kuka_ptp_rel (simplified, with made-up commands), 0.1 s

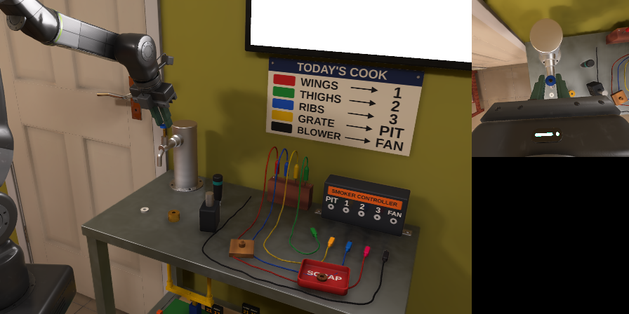R joints 26 20 89 0 47 0, 493 -283 237, 36 -18 -91, -44 -90 0, 21. Torso joints 385. Camera -612 -515 596, 92 3 -38, 3 -100 1

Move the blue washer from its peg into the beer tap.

PTP_REL {A1 0.02, A2 0.27, A3 0.23, A4 0.01, A5 -0.50, A6 -0.02}
GRIP(16.1)
